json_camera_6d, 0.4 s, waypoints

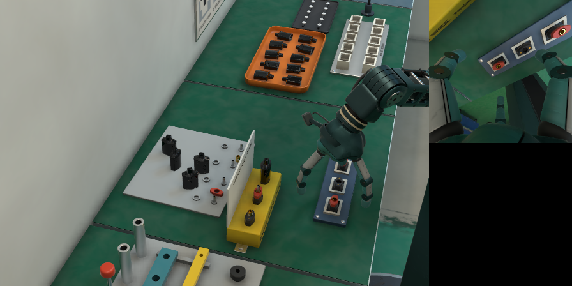R 257 83 1357, 3 78 63, 98 -15 14, 135, tips 0 -75 153, 66 38 153, -66 38 153. Base. Camera 979, 0 -79 -62
{"arm": {"position": [0.257, 0.083, 1.357], "rotation": [-0.204, -0.614, 0.763, 0.979, -0.149, 0.143], "gripper": 0.135, "thumb": [0.000, -0.075, 0.153], "index": [0.066, 0.038, 0.153], "middle": [-0.066, 0.038, 0.153]}, "base": [0.000, 0.000, 0.000]}

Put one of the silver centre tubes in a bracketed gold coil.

{"arm": {"position": [0.237, 0.054, 1.336], "rotation": [-0.141, -0.619, 0.772, 0.990, -0.108, 0.094], "gripper": 0.107, "thumb": [0.000, -0.065, 0.153], "index": [0.050, 0.029, 0.153], "middle": [-0.051, 0.030, 0.153]}, "base": [0.000, 0.000, 0.001]}
